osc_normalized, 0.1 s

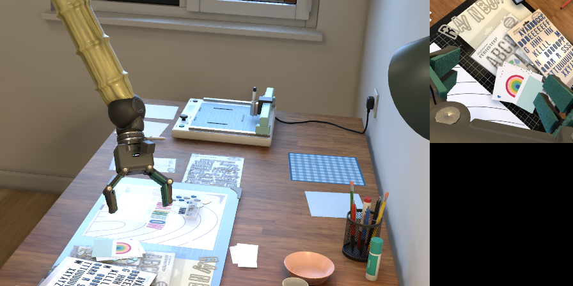R 479 -547 858, -16 -56 -81, -95 30 -1, 112. Camera -225 -1687 1544, 58 73 -36, 79 -61 5

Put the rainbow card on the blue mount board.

[-0.057, 0.055, -0.047, -0.047, 0.031, -0.083, -1.00]
